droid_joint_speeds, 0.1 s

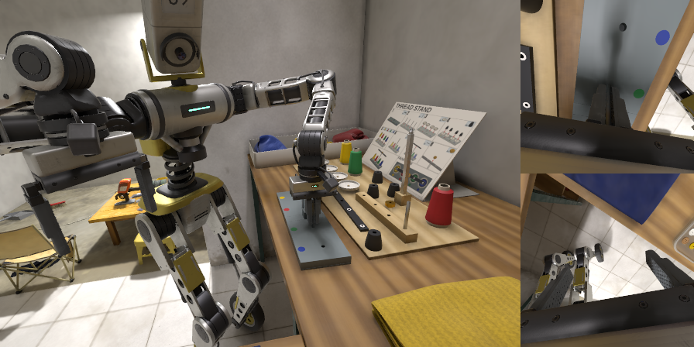R joints 146 84 -128 125 -75 102 -139, 310 -347 1037, 0 0 -100, 0 -100 0, 110. L joints 96 23 -116 100 -88 66 28, 418 72 849, 0 0 -100, -74 -68 0, 7. Torso joints 397. Base. Camera 681 -445 1208, -60 72 -35, 79 61 -9

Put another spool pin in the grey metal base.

[0.00, 0.00, 0.00, 0.00, 0.00, 0.00, 0.00, 0.00, 0.00, 0.00, 0.00, 0.00, 0.00, 0.00, 0.00, 0.73, 0.000, 0.000, 0.000, 0.00]
